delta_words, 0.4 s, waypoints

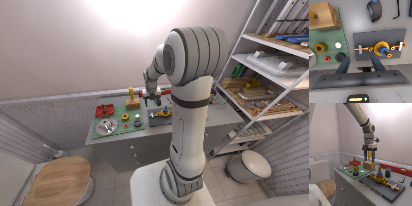R -17 510 503, 1 100 0, 99 -1 17, 65. Base. Camera 664, 0 70 71, 100 0 0

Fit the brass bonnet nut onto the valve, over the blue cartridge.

R left 162 down 43 near 13 ccw 2 B500500500
